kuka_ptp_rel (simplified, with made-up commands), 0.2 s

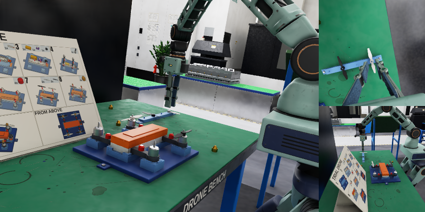R joints 2 45 -30 92 27 51 -41, 529 -210 58, 0 0 -100, -2 -100 0, 26. Torso joints 345. Base. Camera -10 855 287, 47 -86 -21, -85 -50 13

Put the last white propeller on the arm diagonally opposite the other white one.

PTP_REL {A1 0.12, A2 0.95, A3 0.38, A4 -0.01, A5 0.50, A6 -0.86, A7 0.35}
